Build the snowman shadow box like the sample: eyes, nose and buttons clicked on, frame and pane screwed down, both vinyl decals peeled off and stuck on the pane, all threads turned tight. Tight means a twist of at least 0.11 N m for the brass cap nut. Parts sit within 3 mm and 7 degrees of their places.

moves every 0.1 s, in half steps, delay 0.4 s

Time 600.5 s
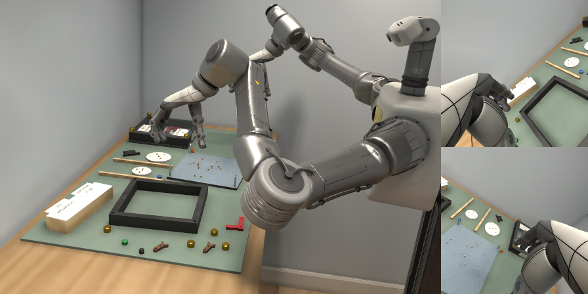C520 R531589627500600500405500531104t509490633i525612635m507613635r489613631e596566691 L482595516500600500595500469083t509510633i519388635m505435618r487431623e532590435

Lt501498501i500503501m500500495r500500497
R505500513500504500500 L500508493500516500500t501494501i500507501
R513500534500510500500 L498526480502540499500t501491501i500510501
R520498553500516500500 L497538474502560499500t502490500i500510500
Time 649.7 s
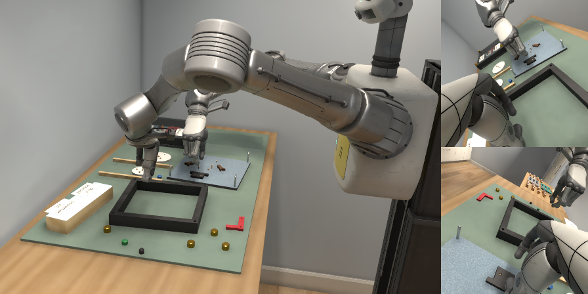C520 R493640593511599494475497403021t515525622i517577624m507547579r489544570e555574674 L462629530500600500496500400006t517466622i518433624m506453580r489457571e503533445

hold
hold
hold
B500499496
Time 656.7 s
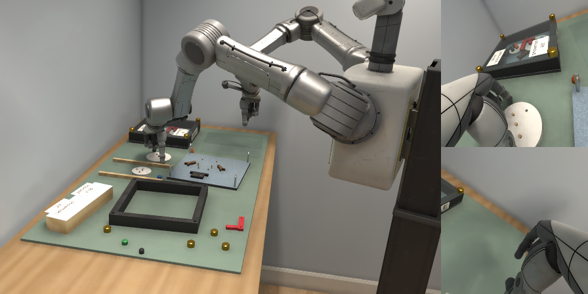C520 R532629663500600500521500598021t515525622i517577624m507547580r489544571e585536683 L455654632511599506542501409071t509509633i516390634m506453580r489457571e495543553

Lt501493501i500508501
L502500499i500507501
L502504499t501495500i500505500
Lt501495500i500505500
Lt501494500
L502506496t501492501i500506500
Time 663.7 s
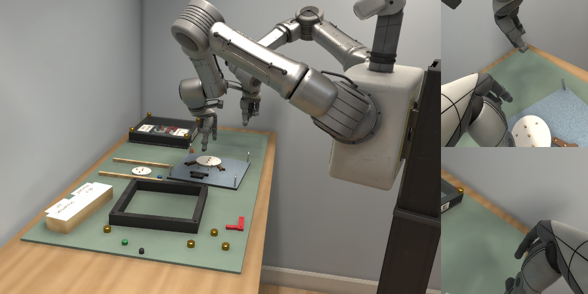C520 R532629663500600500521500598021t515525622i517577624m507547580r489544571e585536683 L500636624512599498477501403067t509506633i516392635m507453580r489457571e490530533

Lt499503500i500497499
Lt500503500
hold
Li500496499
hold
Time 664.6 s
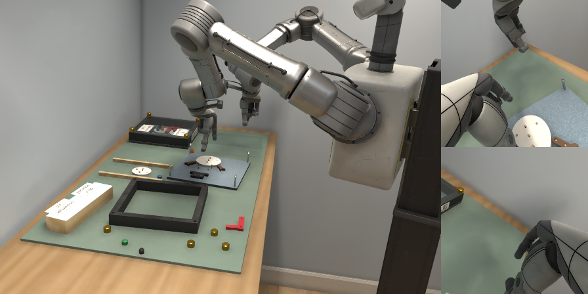C520 R532629663500600500521500598021t515525622i517577624m507547580r489544571e585536683 L500636624512599498477501403073t509510633i516389635m507453580r489457571e490530533

L430502460502474499500t502490500i500510500
L414502453500464500500t501493500
L403504448500456500500i500506499
L399506446500454500500t501498498i500507496
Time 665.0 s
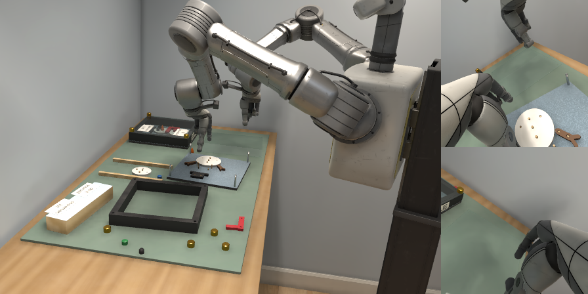C520 R532629663500600500521500598021t515525622i517577624m507547580r489544571e585536683 L493636620512599499484501401065t509505634i516396637m507453580r489457571e488530529

L398510444501452502500t501495499i500510493
L403512448499454503500t502492496i500505495
L413516454499462503500t502492495i500503496
L429520462499470503500
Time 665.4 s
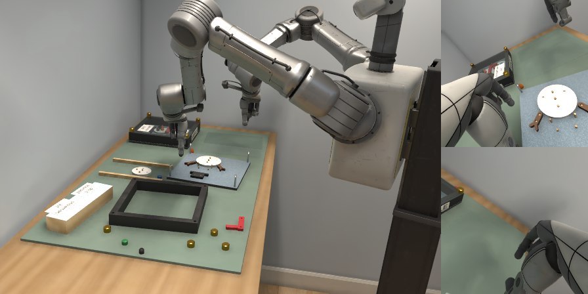C520 R533629663500600500521500598021t515525622i517577624m507547580r489544571e585536683 L472637610513599504515502401052t511498634i516406635m507453580r489457571e489526525

L442524469499476503500t501494498i500504499
L463526480498484501500t501487499i501513498m500500498r500499498
L480526489500490500500t500498498i500501500m499500500r500500501e490530511
L493516492t500494499i501505499m500500499r500500499e493522508
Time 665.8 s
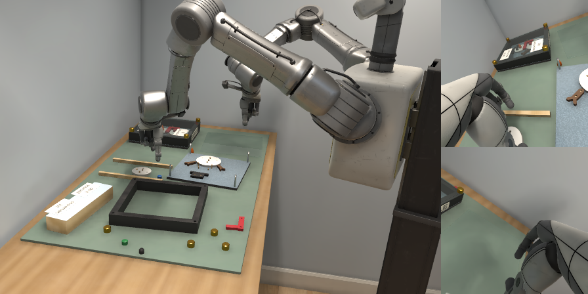C520 R532629663500600500521500598021t515525622i517577624m507547580r489544571e585536683 L453641600511599507543502410039t513488629i516413628m507453580r489457571e490525528

L498504497499498503500t499506499i499492501m500500501r500500501e499510505
L502498499t499504499
hold
hold
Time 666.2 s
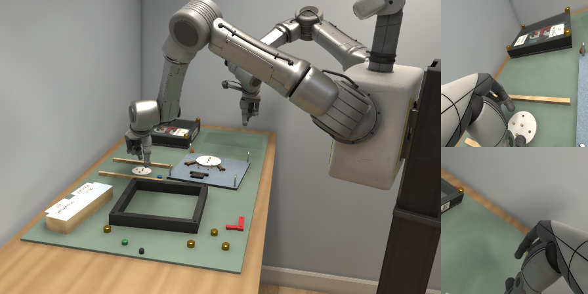C520 R532629663500600500521500598021t515525622i517577624m507547580r489544571e585536683 L447647597511599508551502414030t514482627i517418628m506453579r489457571e489529530

hold
hold
hold
L504498500
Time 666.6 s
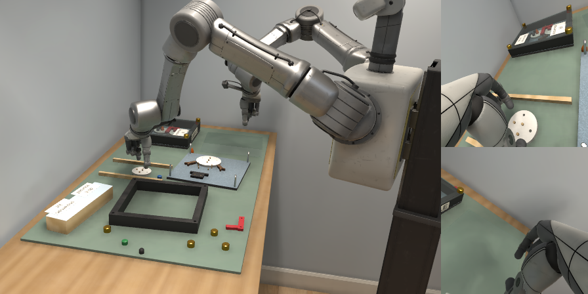C520 R532629663500600500521500598021t515525622i517577624m507547580r489544571e585536683 L447647597510599508551502414036t513485627i516413628m507453580r489456571e490528530

hold
L502498499
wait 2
L499516503
L497532506
L498532504
L500522500
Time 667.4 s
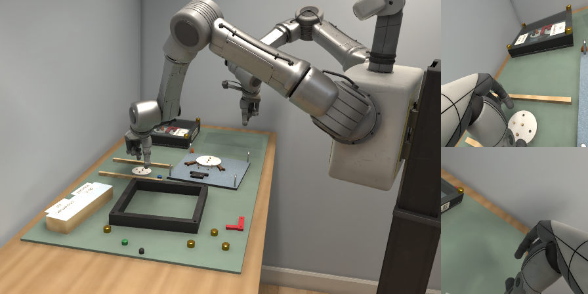C520 R532629663500600500521500598021t515525622i517577624m507547580r489544571e585536683 L447647597510599508551502414036t513485627i516413628m507453580r489456571e490528531

L503512498
L503506498
hold
hold
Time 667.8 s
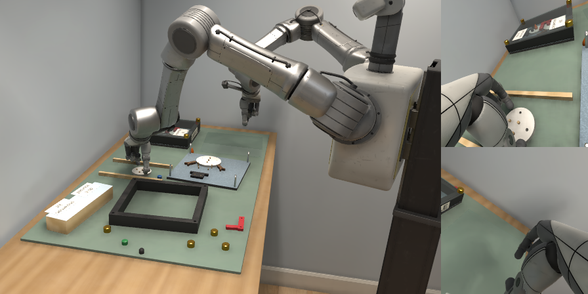C520 R532629663500600500521500598021t515525622i517577624m507547580r489544571e585536683 L446653598510599507551501414036t513485627i516413628m507453580r489456571e488534533

hold
Lt501496496i500503497
Lt501494495i500505495
Lt501495496
L502500499t499502502i500501500
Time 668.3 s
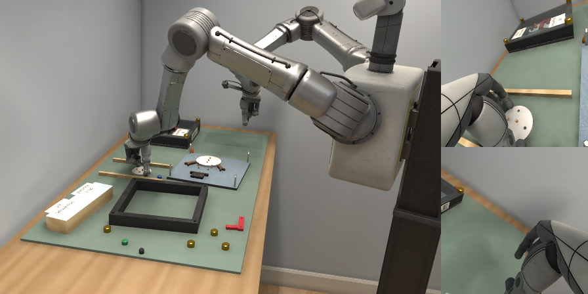C520 R532629663500600500521500598021t515525622i517577624m507547580r489544571e585536683 L446654598509599508551502414036t513485627i516413628m507453580r489456571e488534533

L502500499t500498503i501505501m500500499
L502502499t500493502i501508500m500500497r500500497
Lt500491500i501510498
L501504497t500491500i501510498m500500497r500500497
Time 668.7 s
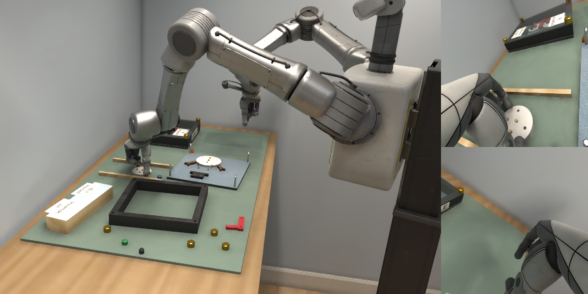C520 R532629663500600500521500598021t515525622i517577624m507547580r489544571e585536683 L446654598510599508551502414033t514483623i516415624m507453580r489456571e488535533

Lt501490499i502511497m500500497r500500497
Lt501490499m500500497r500500497
Lt500491499m500500497r500499497
Lt500491499m500500497r500499497
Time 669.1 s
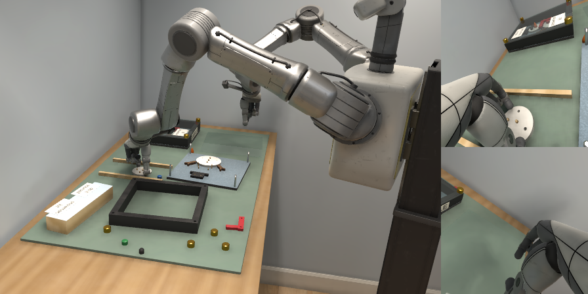C520 R533629663500600500521500598021t515525622i517577624m507547580r489544571e585536683 L446654598510599507551501414032t514483625i516415625m507453577r489456568e488535533

hold
L503500498t501490499m500500497r500499497
L503494498
L502490499495500496500t501490499m500500497r500499498
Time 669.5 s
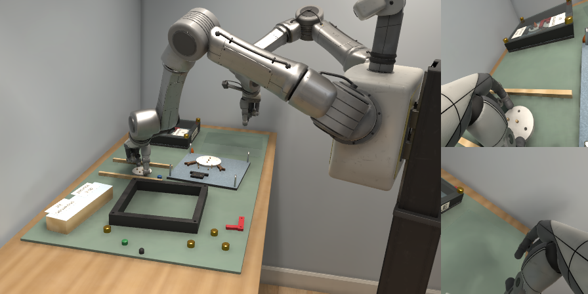C520 R533629663500600500521500598021t515525622i517577624m507547580r489544571e585536683 L446654598510599507551501414032t514483625i517415625m507453573r489455564e488535533

L501484502486498487500
L505476504476492482500t501490499m500499498r500499499
L507470505464484477500e500508512
L520464507465476483500e511492523
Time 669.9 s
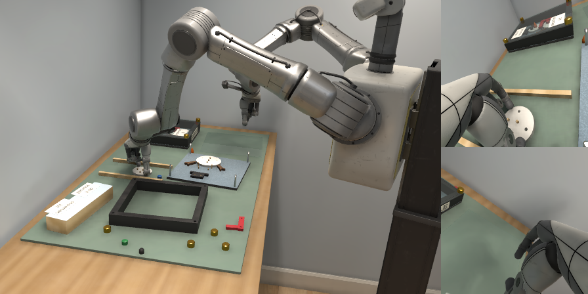C520 R532629663500600500521500598021t515525622i517577624m507547580r489544571e585536683 L446653598511599506551499414033t514483625i517416625m507453570r489454561e488534533

L533458504478466499500e544452551
L536458502492464510500e555438551
L535468500499472510500e530458515
L535482500502478508500e499482478
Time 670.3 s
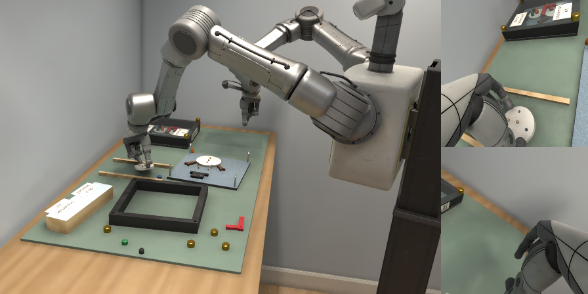C520 R532629663500600500521500598021t515525622i517577624m507547580r489544571e585536683 L449647599526595485559472424033t514483626i517416625m507452568r489453560e490532535

L532488500504480507500e486492464
L531490498504480507500e483498463
L538488501505478509500e479504459
L567486503510470513500e466520441
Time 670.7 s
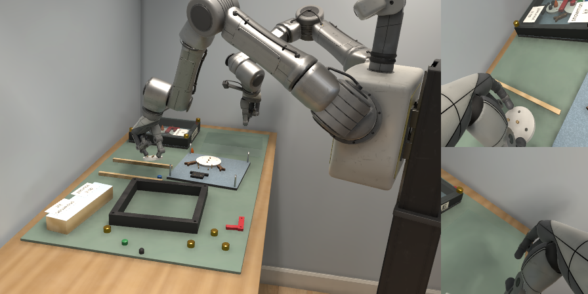C520 R533629664500600500521500598021t515525622i517577624m507547580r489544571e585536683 L456640600523596487575474440033t514483626i517416625m507452568r489453560e498520540

L592484507515462517500t502489498i500509498e458540439
L600488509517464518500e457560458
L598500510518472515500e467564491
L589516510516482512500e477562516
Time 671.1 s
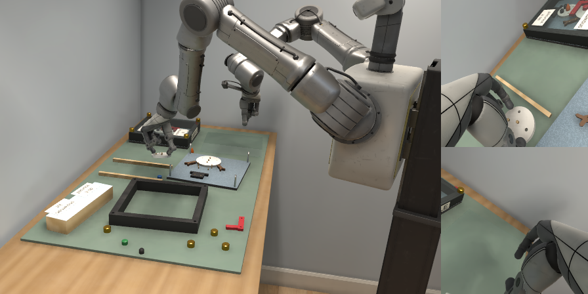C520 R532629663500600500521500598021t515525622i517577624m507547580r489544571e585536683 L465638601517598495587483454033t514483626i517416625m507452568r489453560e493521529

L577528509511490507500e479570524
L561538506506494503500e484568528
L543542503
L526540501e491552517
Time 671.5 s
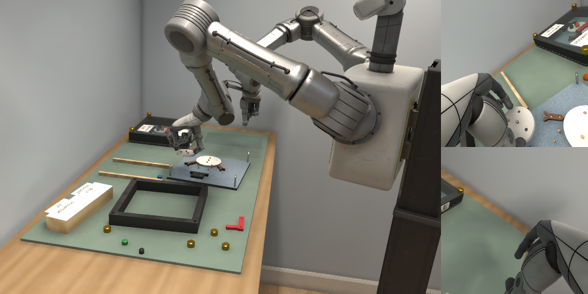C520 R532629663500600500521500598021t515525622i517577624m507547580r489544571e585536683 L485638604504599510596499473033t514483625i516416625m507452568r489453560e486532525

L515534498e488558503
L506520499e491540496
Le497518499
L501500497
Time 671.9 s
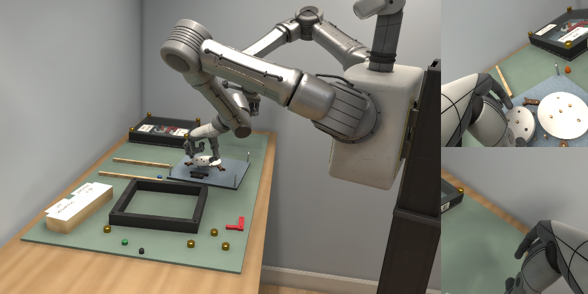C520 R532629663500600500521500598021t515525622i517577624m507547580r489544571e585536683 L495646605502599513597502476033t514483625i516416625m507452568r489453560e483545530

hold
L501500497500498500500
hold
L502498499
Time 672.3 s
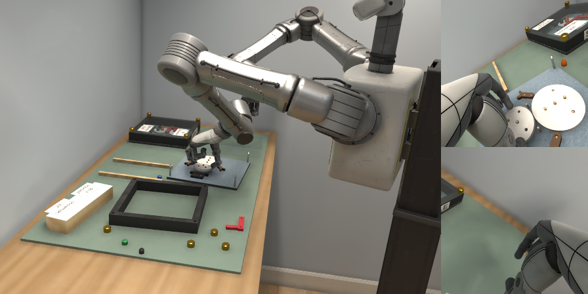C520 R532629663500600500521500598021t515525622i517577624m507547580r489544571e585536683 L496649605502599513597501476033t514483625i516416625m507452568r489453560e482550529

hold
L501500497500504500500
L499502498
L499504498503502501500
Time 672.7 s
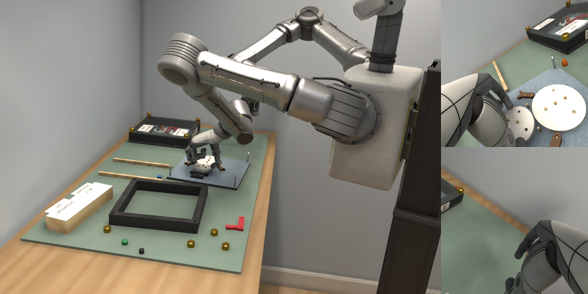C520 R532629663500600500521500598021t515525622i517577624m507547580r489544571e585536683 L496649605502599513597501477033t514483625i516416625m507452568r489453560e482550529

L499504498
L501504497
L501504497
L501504497
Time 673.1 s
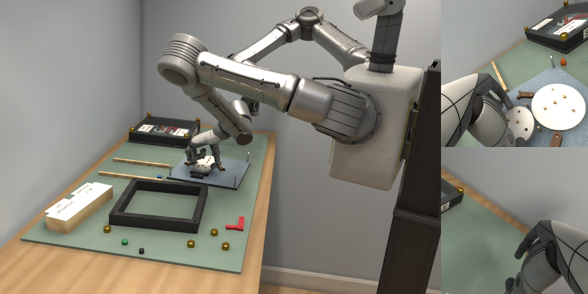C520 R532629663500600500521500598021t515525622i517577624m507547580r489544571e585536683 L495650605502599513597501475033t514483625i516416625m507452568r489453560e482551529

L501504497
hold
hold
Lt502492499i501507499
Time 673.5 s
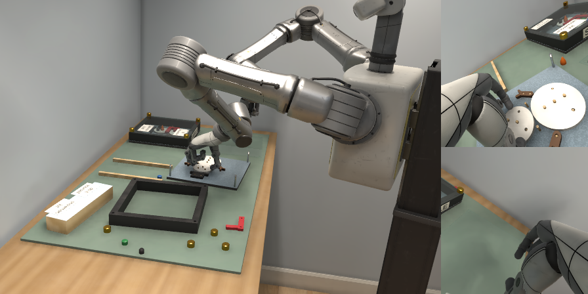C520 R532629663500600500521500598021t515525622i517577624m507547580r489544571e585536683 L495651605502599514597502475033t514483625i516416625m507452568r489453560e482552529

L502498499t500497500i500502500
L502496499t500500501i500499500
L501494497t500501501i500499501
L501486497t500502501
L502478499t499503502i500497503m500501504r500501503
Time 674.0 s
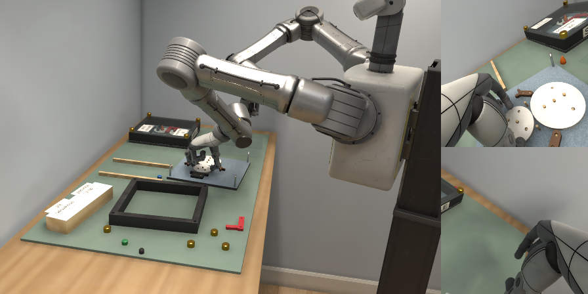C520 R532629663500600500521500598021t515525622i517577624m507547580r489544571e585536683 L495651605502599514597501475033t514483625i516416625m507452568r489453560e482552529

L502464499m500501507r500501506e504470495
L501456497m500502508e506464494
L501470497t500501500m500500507r500501506e504476495
Lm500500505r500501505e502494499
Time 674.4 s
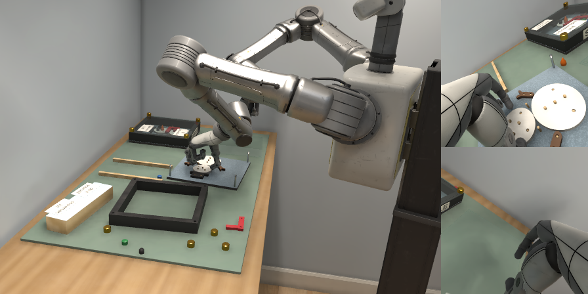C520 R532629663500600500521500598021t515525622i517577624m507547580r489544571e585536683 L495649605502599514597502474035t513485627i516414627m507452569r489454561e482550528

Lr500502504
Lm500500502
hold
Lr500500501
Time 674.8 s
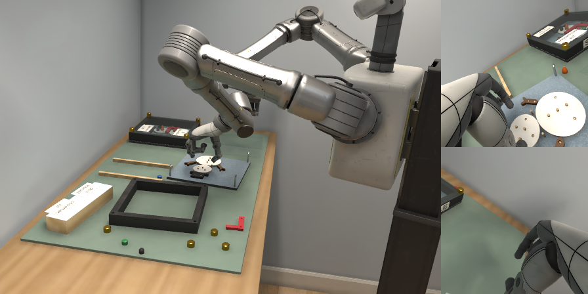C520 R533629663500600500521500598021t515525622i517577624m507547580r489544571e585536683 L495643605502599514597502475037t513486628i516412628m507453578r489455569e483545527

L498492489500502500500t501496496i500504496
L494486474500506500500t502493494i501507495
L488482451500508500500t502490495i501510496
L483484431500512500500t501491498i501510499
L479488413500516500500i501505500e489488393
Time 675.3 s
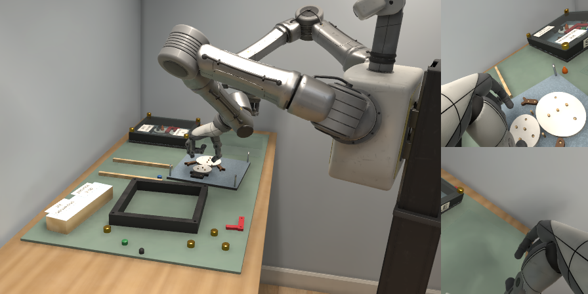C520 R532629663500600500521500598021t515525622i517577624m507547580r489544571e585536683 L495643605502599514597502474037t513486628i516412628m507453580r489457571e483544526

L474492395499520498500i501505500e495488369
L470492385499524498500t500497500i500504500e505494346
L468494382500528500500t501496500i500504500e520498336
L469498379500530500500t500499500i500501500e537500333
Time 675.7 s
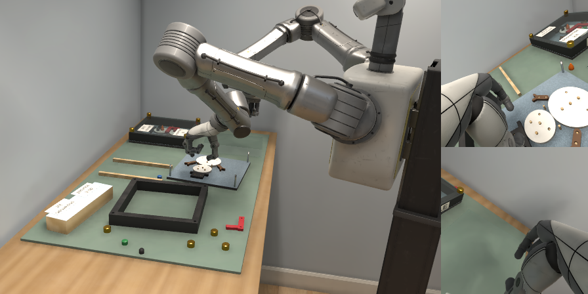C520 R532629663500600500521500598021t515525622i517577624m507547580r489544571e585536683 L492640593503599513594502467021t515476622i517424624m507453580r489456572e480542508

L469498379499530498500t500494498i501507497m500500499r500500499e555512332
L470498381497532499500t500498500i500501500m500499500r501500500e569516340
L467500380497532499500e580514356
L467502380499532498500m500500501e587512375
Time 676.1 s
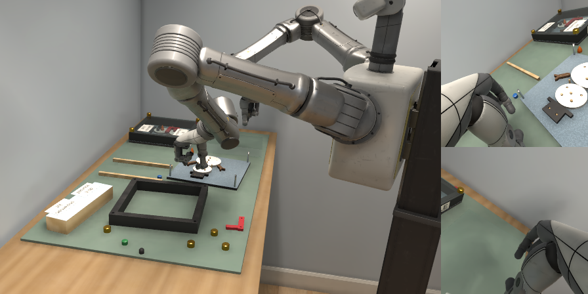C520 R532629663500600500521500598021t515525622i517577624m507547580r489544571e585536683 L485638568505599512586502449015t516472622i518428624m507453580r489456572e485541473

L468504382500534500500i500499500e585508400
L473502393500530500500e573500427
L477502414498524501500e550492459
L481504428498520501500e534484478
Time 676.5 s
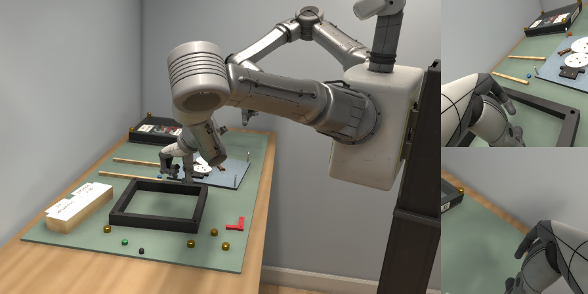C520 R532629663500600500521500598021t515525622i517577624m507547580r489544571e585536683 L478638542508599510571501430012t516470622i518429624m507453580r490456571e502544439

L480504430497520499500e526486485
L481506428496518500500e523496484
L484508426496518500500e520502486
L483508424497520499500e513504490
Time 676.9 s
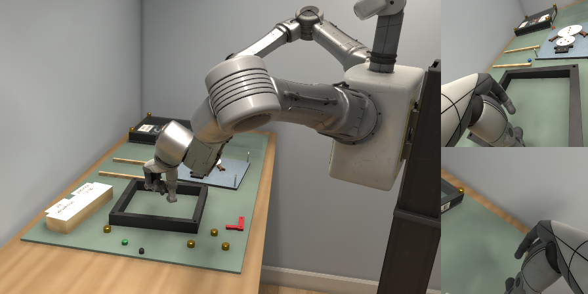C520 R532629663500600500521500598021t515525622i517577624m507547580r489544571e585536683 L472640519510599508555501417012t516470622i518429623m507453580r490456571e516543427

L483510420497522499500e506502494
R501498502 L481516416497520499500
L483518427497518499500
L487522443499514498500
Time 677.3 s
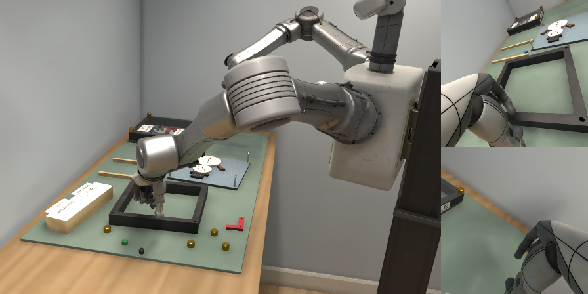C520 R532629663500600500521500598021t515525622i517577624m507547580r489544571e585536683 L468642503510599507544501410012t516470622i518429623m507453580r490456571e522543423

L493524460499510498500
L496524477497508499500
L499514491
hold
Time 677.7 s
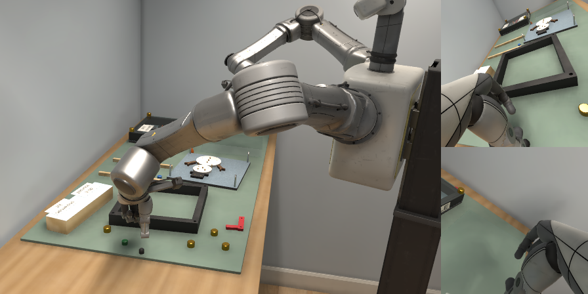C520 R532629663500600500521500598021t515525622i517577624m507547580r489544571e585536683 L463645486511599505532502405012t516470622i518429623m507453580r490456571e522544423

hold
hold
hold
hold
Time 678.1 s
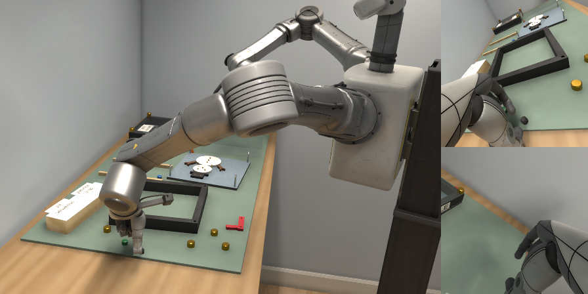C520 R532629663500600500521500598021t515525622i517577624m507547580r489544571e585536683 L462650481512599504527501404012t516470622i518429623m507453580r490456571e520544424

R505500504
hold
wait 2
L509512511
L513526518
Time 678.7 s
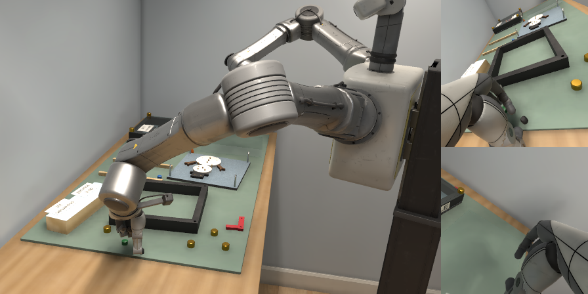C520 R532629664500600500521500598021t515525622i517577624m507547580r489544571e585536684 L462650481512599504527501404012t516470622i518429623m507453580r490456571e520544424

R503500501 L510526513
L507520505
L505512501498500501500
L503506501
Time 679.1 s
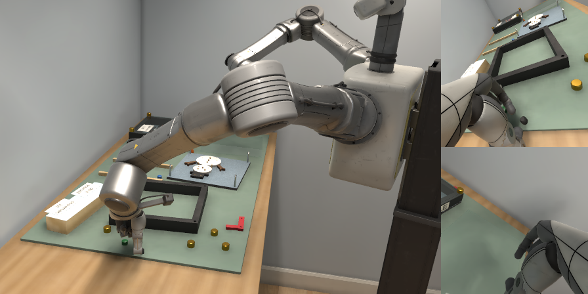C520 R533629663500600500521500598021t515525622i517577624m507547580r489544571e585536684 L463652483512599504527501404012t516470622i518429623m507453580r490456571e518545425

hold
hold
hold
Lt501496500i500503501
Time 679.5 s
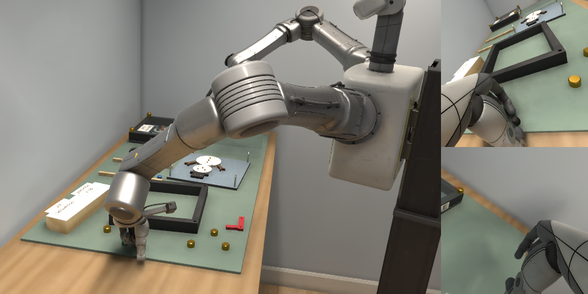C520 R533629663500600500521500598021t515525622i517577624m507547580r489544571e585536684 L464656484512599503527500404012t516470622i518429623m507453580r490456571e516546427

Lt501495500i500504501
Lt501495500
Lt501495500i501505500
Lt501495500i501505500
Lt501495500
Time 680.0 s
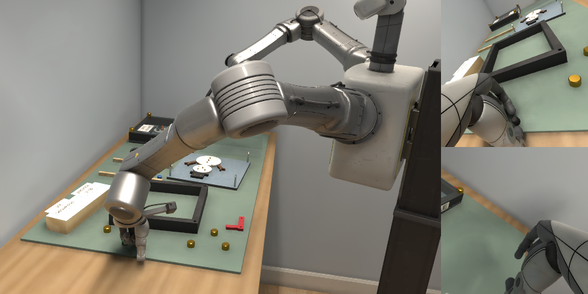C520 R533629664500600500521500598021t515525622i517577624m507547580r489544571e585536684 L463656484511599503527500404009t517467622i518431624m507453580r490456571e516546427

Lt501495500i500504500
Lt500498499i500502499
Lt500496498i500504498m500500497r499500497
L503502498t500496498
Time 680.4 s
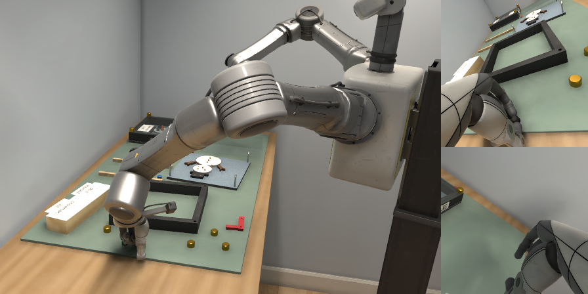C520 R533629664500600500521500598021t515525622i517577624m507547580r489544571e585536684 L463656484511599503527500404001t518462622i519435623m507453580r490456571e516546427

Lt500495498i500505498m500500496r500500497
Lt500495499i501505499m500500497r500500497
Lt500496499m500500497r500500497
Lt500496499m500500497r500500497
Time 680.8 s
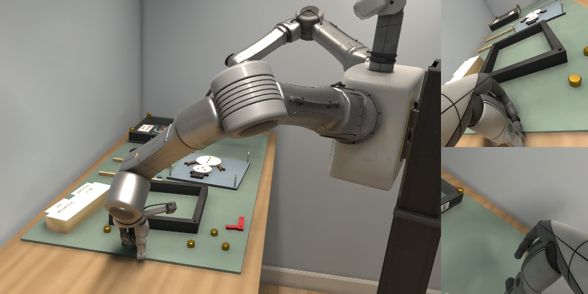C520 R533629664500600500521500598021t515525622i517577624m507547580r489544571e585536684 L463656484511599503527500404000t518461622i519436623m507453578r489456569e516546427

Lt500496499m500500497r500499497
L503496501
L503490501t500495499m500500497r500499498
L505484504
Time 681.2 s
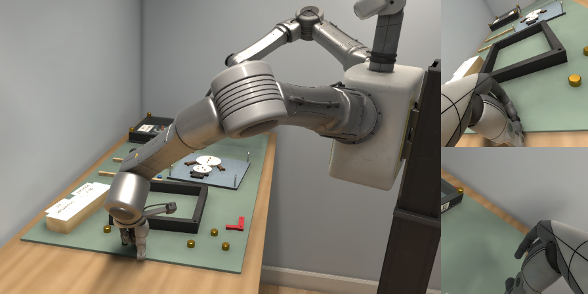C520 R533629664500600500521500598021t515525622i517577624m507547580r489544571e585536684 L463656484511599503527500404000t518461622i519436623m507453574r489456566e516546427

L507480508t500495498m500499498r500499498
L507474517500502500500
L510464529500504500500
L515460549500506500500
